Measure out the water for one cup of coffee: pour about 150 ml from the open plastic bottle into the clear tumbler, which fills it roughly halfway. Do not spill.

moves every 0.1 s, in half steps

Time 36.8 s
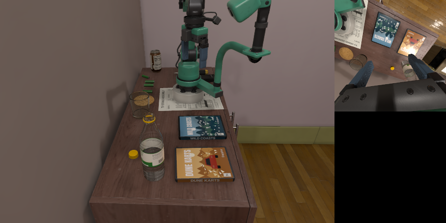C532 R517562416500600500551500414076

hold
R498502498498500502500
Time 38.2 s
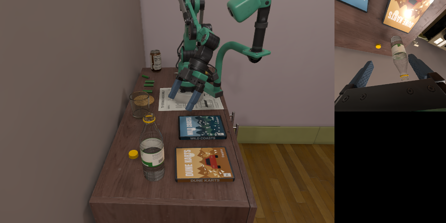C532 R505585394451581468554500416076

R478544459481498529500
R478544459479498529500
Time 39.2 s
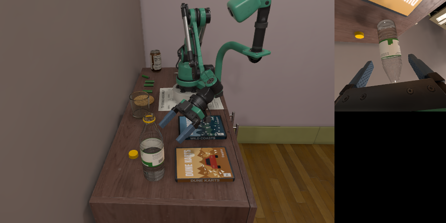C532 R497600380429552452556500417076

hold
R498502500
R488508493
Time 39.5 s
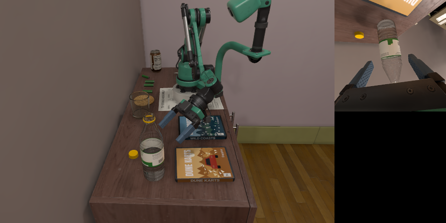C532 R497600380429552452556500417076

R475516483
R461526474
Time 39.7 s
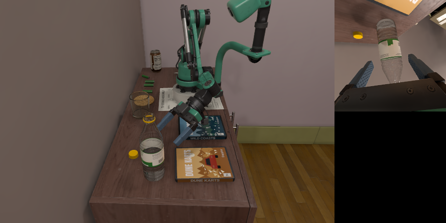C532 R495601379429552452556500417076

R450534466
R450536466
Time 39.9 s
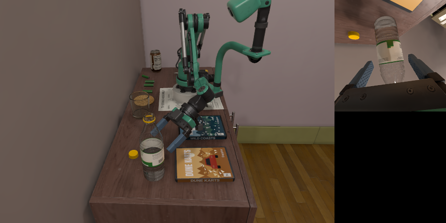C532 R490605375429552452556500417076

R459532472500500500497
R471520481
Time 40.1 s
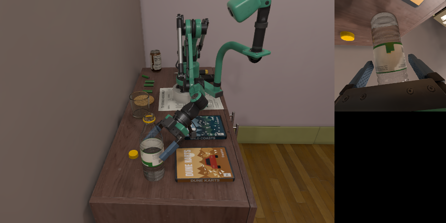C532 R485608372429552452556500417076

R483512489
hold
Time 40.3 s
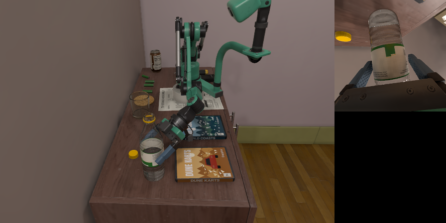C532 R483610371429552452556500417073

R498502500500500500497
R500500500
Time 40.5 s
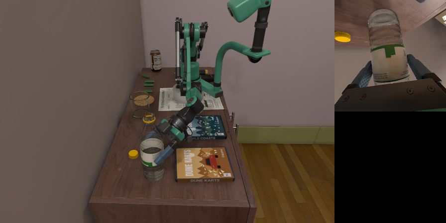C532 R483610370429552452556500417070

R500500500500500500497
hold
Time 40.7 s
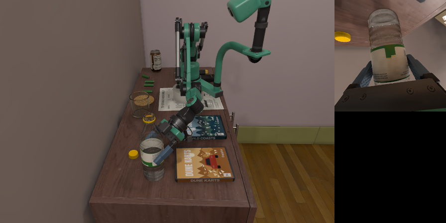C532 R483610370429552452556500417067

R500498500500500500497
hold
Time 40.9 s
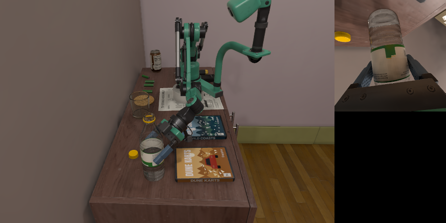C532 R483610370429552452556500417064

R500500500500500500497
hold
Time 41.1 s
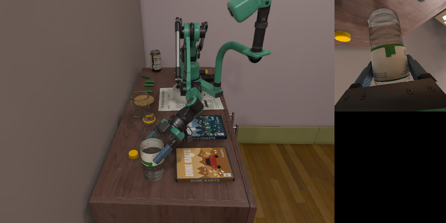C532 R483610370429552452556500417062

R500500500500500500497
R500496500
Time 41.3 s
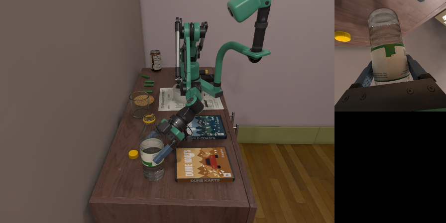C532 R483610370429552452556500417061

R500492502500500500497
R498480510498506496497
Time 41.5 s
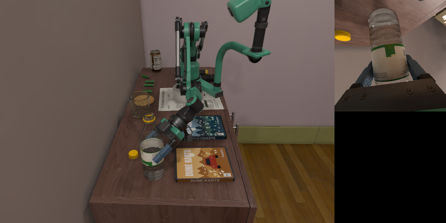C532 R483609371429552452556500417060

R497472518496512490497
R493476532495520484497
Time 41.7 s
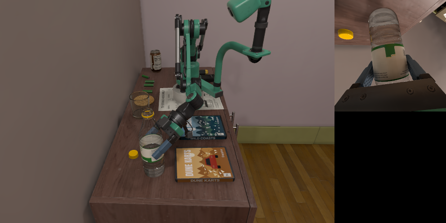C532 R482606372429553454553497415060

R492486544493528478497
R490494548491530478497
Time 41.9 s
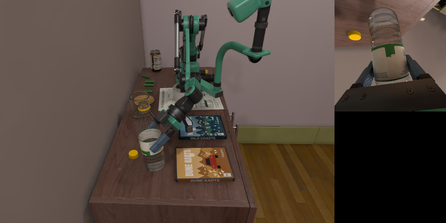C532 R482605377429558460544491410059

R490498548491530478497
R490500548489530478497
